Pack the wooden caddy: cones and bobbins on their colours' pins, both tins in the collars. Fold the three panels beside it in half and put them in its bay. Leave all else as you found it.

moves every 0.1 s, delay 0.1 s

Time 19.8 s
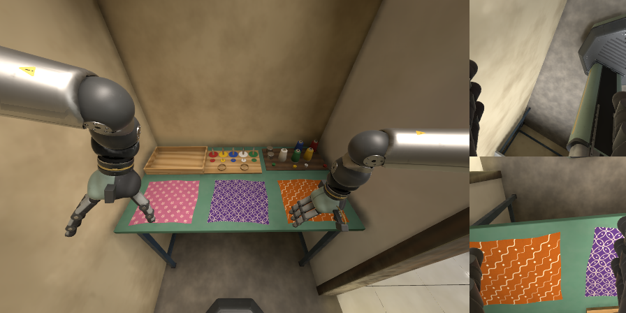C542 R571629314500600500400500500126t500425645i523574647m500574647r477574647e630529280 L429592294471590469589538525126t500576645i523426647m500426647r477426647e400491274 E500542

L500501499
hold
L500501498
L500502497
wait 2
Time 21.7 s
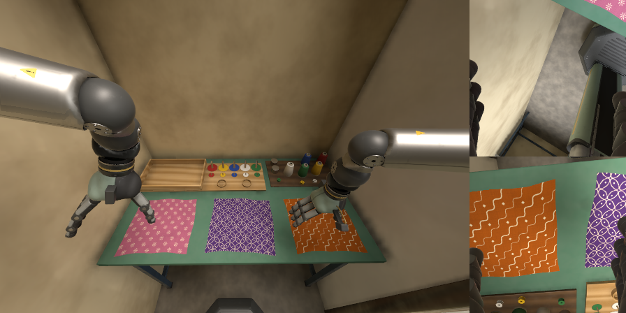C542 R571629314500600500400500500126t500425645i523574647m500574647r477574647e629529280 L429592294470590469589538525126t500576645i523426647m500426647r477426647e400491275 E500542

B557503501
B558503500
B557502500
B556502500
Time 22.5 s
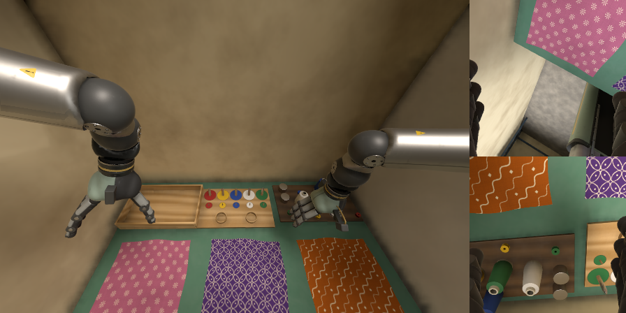C542 R571629314500600499400500500126t500425645i523574647m500574647r477574647e629529279 L429592294470590469589538525126t500576645i523426647m500426647r477426647e400491274 E500542

B538502500
B534502501
B528501501
B521501500
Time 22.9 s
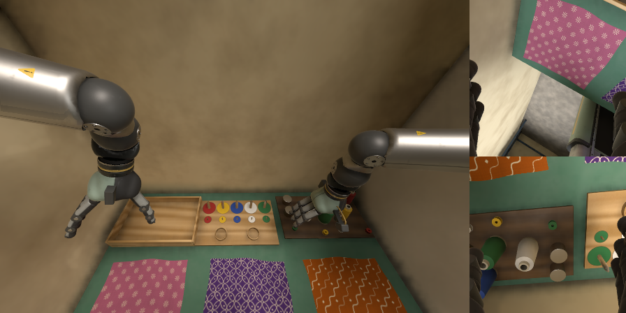C542 R571629314500600500400500500126t500425645i523574647m500574647r477574647e629529280 L429592294470590469589538525126t500576645i523426647m500426647r477426647e399491274 E500542

B514501500
B507501500
hold
hold
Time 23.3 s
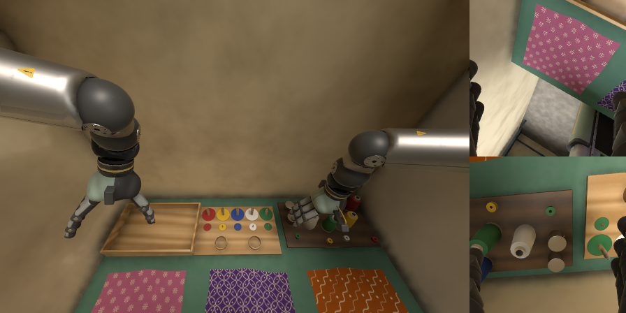C542 R571629313500600499400500500126t500425645i523574647m500574647r477574647e630529279 L429592294470590469589538525126t500576645i523426647m500426647r477426647e399491273 E500542

hold
hold
hold
hold
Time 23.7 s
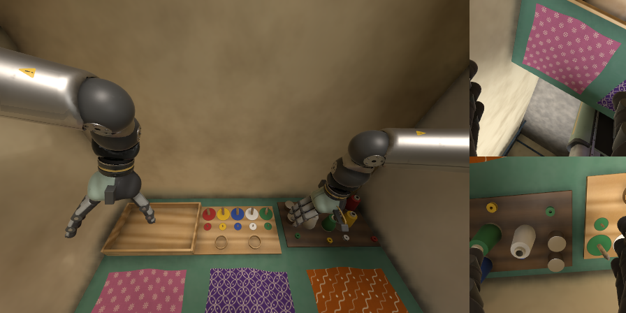C542 R571629314500600500400500500126t500425645i523574647m500574647r477574647e629529280 L429592294470590469589538525126t500576645i523426647m500426647r477426647e400491274 E500542

hold
E498502
E488517
E471543
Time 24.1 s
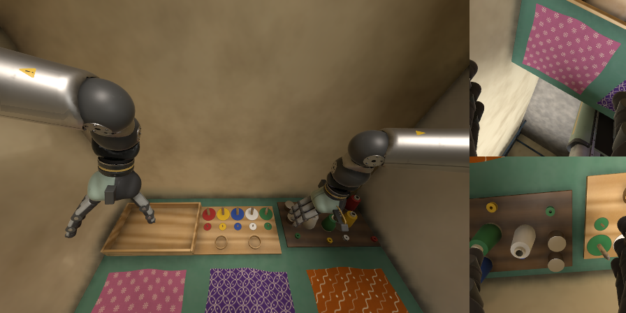C542 R571629314500600500400500499126t500425645i523574647m500574647r477574647e629529280 L429592294470590469589538525126t500576645i523426647m500426647r477426647e400491274 E500542

E457564
E455567
E468548
hold
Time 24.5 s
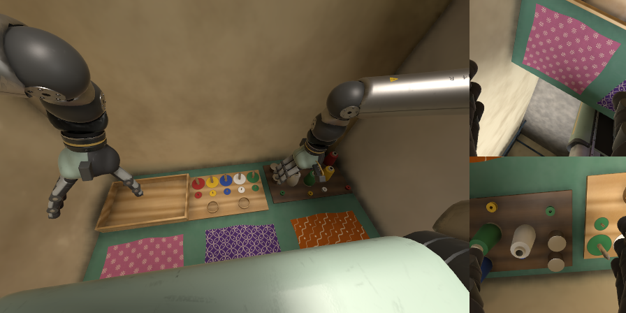C555 R558624326500600499401500485126t500425645i523574647m500574647r477574647e620524301 L420588285475590465585538538126t500576645i523426647m500426647r477426647e394487261 E491555

hold
hold
hold
hold
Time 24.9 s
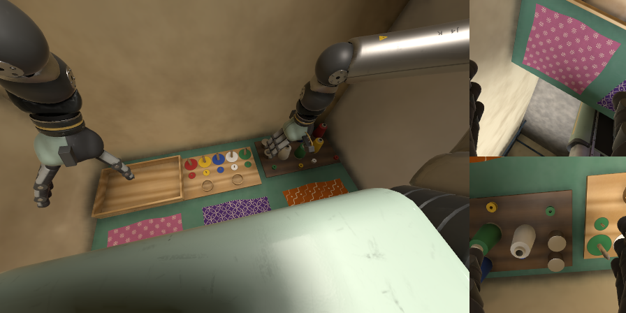C560 R552623331500600499402500479126t500425645i523574647m500574647r477574647e616523309 L417586282477590464582538543126t500576645i523426647m500426647r477426647e392485257 E488560

hold
R500502499t500501500i500499500m500499500r500499500
R500504499t500505500i500495500m500495500r500495500
R500505500t500508500i500492500m500492500r500492500
R500505500t500510500i500490500m500490500r500490500
R500507499t500510500i500490500m500490500r500490500
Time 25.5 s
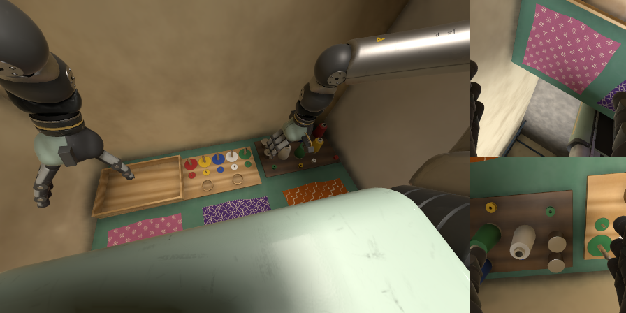C560 R552624331500600499402500479121t500429645i523568647m500568647r477568647e616523310 L417586282477590464582538543126t500576645i523426647m500426647r477426647e392485257 E488560

R499508499t500508500i500490500m500490500r500490500
R499510500t500507499i500490499m500490499r500490499
R499511500t500506499i500489499m500489499r500489499e499509504
R499512500t500506500i500489500m500489500r500489500e500512504
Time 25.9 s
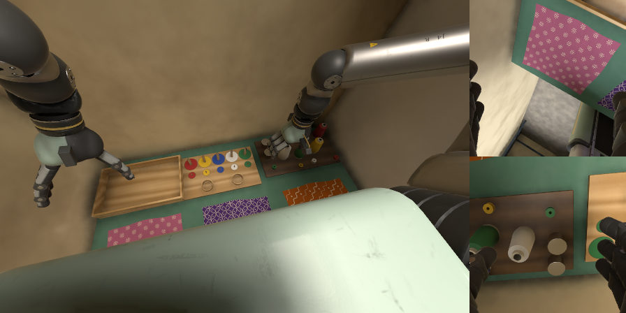C560 R552627331500600499402500479098t500440646i523556647m500556647r477556647e615525311 L417586282477590464582538543126t500576645i523426647m500426647r477426647e392485257 E488560

R500514500t500507499i500489500m500489500r500489500e500512504
R500515501t500508499i500489500m500489500r500489500
R499516501t500509500i500489500m500489500r500489500
R499517500t500510500i500488500m500488500r500488500e498512505
